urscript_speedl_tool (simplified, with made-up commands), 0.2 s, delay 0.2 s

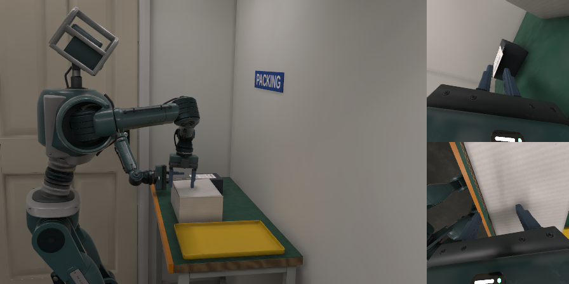R -112 477 1694, -6 100 -1, 98 6 20, 75. L -131 516 1958, 97 2 25, 1 99 -12, 24. Base. Camera 594, 1 17 98, 100 -3 0

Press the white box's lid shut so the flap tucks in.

right: speedl(in_tool([0.000, 0.000, 0.000, 0.00, 0.00, 0.00]), a=5)
right: rq_move(80)
left: speedl(in_tool([-0.003, -0.001, 0.003, 0.00, 0.04, 0.01]), a=5)
left: rq_move(199)
set_base([0.000, 0.000, 0.00])
